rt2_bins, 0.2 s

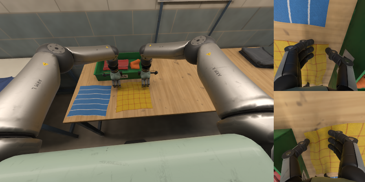R 637 -118 34, -2 -1 -100, -100 0 2, 52, tips 0 -37 145, 23 32 147, 0 32 146, -23 33 147. L 646 115 34, -3 1 -100, 100 -1 -3, 32, tips 0 26 145, 23 -23 146, 0 -23 146, -23 -23 146. Base. Head -5 55. Camera 131 -6 652, 57 -5 -82, -9 -100 0

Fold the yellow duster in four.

0 119 127 142 128 124 128 153 128 128 128 128 128 128 128 128 128 128 128 128 117 127 142 127 122 128 173 128 130 127 128 126 128 128 126 128 128 125 128 128 128 128 128 128
